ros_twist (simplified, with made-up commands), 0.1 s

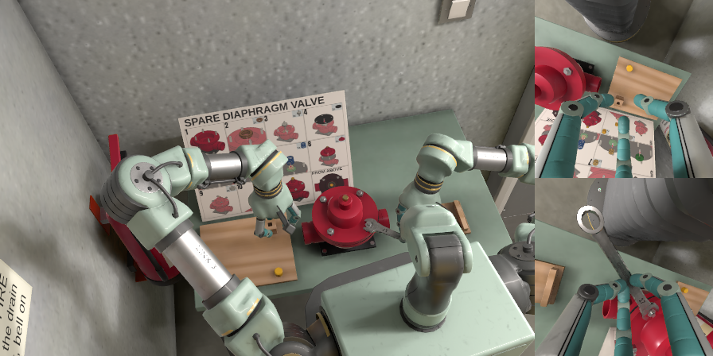R 324 -158 127, -18 29 -94, 29 93 23, 3, tips 0 -4 145, 16 9 147, -6 3 146. L 405 141 217, 0 0 -100, -63 77 0, 34, tips 0 25 147, 22 -12 146, -21 -12 147. Camera -220 238 1307, 57 -9 -82, -29 -95 -10

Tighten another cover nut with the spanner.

right_twist: {linear: {x: 0.000, y: 0.000, z: 0.000}, angular: {x: 0.00, y: 0.00, z: 0.00}}
right_gripper: {position: 0.040}
right_thumb: {thumb_x: 0.000, thumb_y: 0.000, thumb_z: 0.000}
right_index: {index_x: 0.000, index_y: 0.000, index_z: 0.000}
right_middle: {middle_x: 0.000, middle_y: 0.000, middle_z: 0.000}
left_twist: {linear: {x: 0.000, y: 0.000, z: 0.000}, angular: {x: 0.00, y: 0.00, z: 0.00}}
left_gripper: {position: 0.034}
left_thumb: {thumb_x: 0.000, thumb_y: 0.000, thumb_z: 0.000}
left_index: {index_x: 0.000, index_y: 0.000, index_z: 0.000}
left_middle: {middle_x: 0.000, middle_y: 0.000, middle_z: 0.000}
